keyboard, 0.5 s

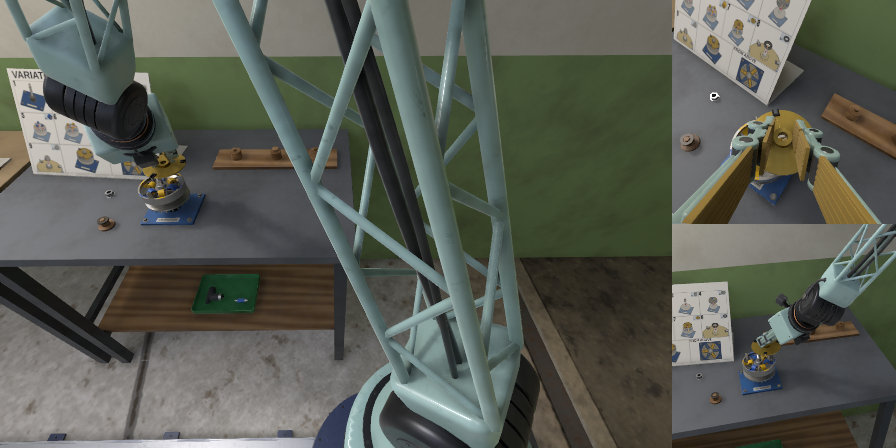R -422 430 615, -31 71 63, 89 -1 45, 27. Base. Camera 607, 0 74 68, 100 0 0

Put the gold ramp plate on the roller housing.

> a18 f8 s12 q2 x12
